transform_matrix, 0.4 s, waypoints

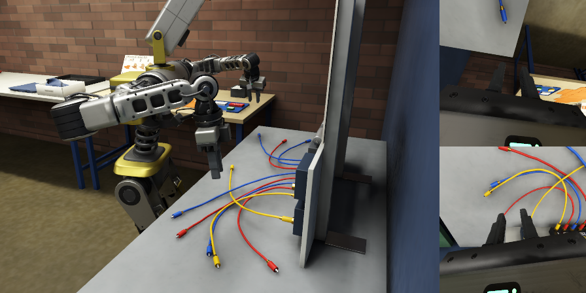R 314 -431 206, 13 1 -99, 0 100 1, 29. L 349 405 180, 6 43 -90, -96 27 6, 28. Base. Camera 446 -1173 569, -15 92 -37, 99 16 -1
right matrix: -0.991 0.001 0.134 0.314 0.002 1.000 0.005 -0.431 -0.134 0.005 -0.991 0.206; gripper: 0.029
left matrix: -0.271 -0.960 0.063 0.349 -0.861 0.271 0.429 0.405 -0.429 0.062 -0.901 0.180; gripper: 0.028
base: 0.000 0.000 0.000

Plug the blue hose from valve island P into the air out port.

right matrix: -0.991 0.001 0.135 0.314 0.002 1.000 0.006 -0.431 -0.135 0.006 -0.991 0.206
left matrix: 0.093 -0.994 -0.052 0.379 -0.863 -0.106 0.494 0.380 -0.496 0.000 -0.868 0.046
